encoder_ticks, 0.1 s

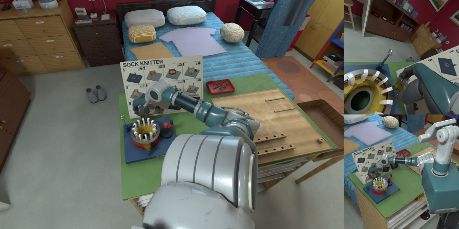R joints -23 48 26 92 56 -51 -7, 399 -534 96, 0 -1 -100, 98 -18 0, 23, tips 16 28 125, 24 66 125, 6 67 126, -10 42 56, -22 42 51. Torso joints 805. Base. Head -70 50. Camera 77 -78 742, 22 -60 -77, -94 -34 0
1785,2593,2347,3094,2681,1465,1967,23,16,28,125,24,66,125,6,67,126,-10,42,56,-22,42,51,805,0,0,2048,1253,2617

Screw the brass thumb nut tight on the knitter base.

1811,2662,2313,2982,2973,1429,1556,30,15,24,125,24,70,125,6,70,126,-11,43,56,-21,41,51,805,0,0,2048,1253,2617
